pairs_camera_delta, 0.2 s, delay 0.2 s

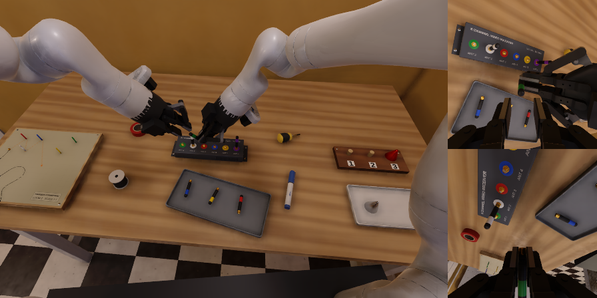R -57 -40 675, -54 49 68, 24 87 -44, 9. L -116 -56 607, 47 29 84, 85 -40 -34, 27. Camera 670, 0 -61 -79

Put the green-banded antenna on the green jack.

R: position x=+0 y=+1 z=+0 rotation rx=+0.0 ry=-0.1 rz=+0.0 grip=-3 | L: position x=+6 y=+3 z=+13 rotation rx=+0.0 ry=-0.3 rz=+0.1
